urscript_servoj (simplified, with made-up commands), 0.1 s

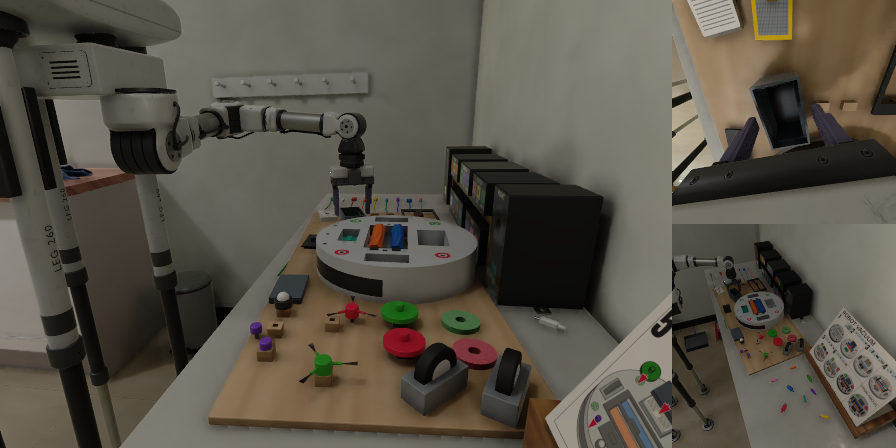R joints -93 98 92 108 83 85 59, 611 300 76, 0 0 -100, 96 28 0, 74. Torso joints 638. Base. Camera 720 -696 339, -15 95 -29, 99 15 -2
servoj([-1.6263, 1.7062, 1.6139, 1.8930, 1.4560, 1.4880, 1.0313])
rq_move(83)
set_torso([0.638])
set_base([0.000, 0.000, 0.0000])

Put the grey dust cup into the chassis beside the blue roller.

rq_move(129)
set_base([0.000, 0.000, -0.0001])
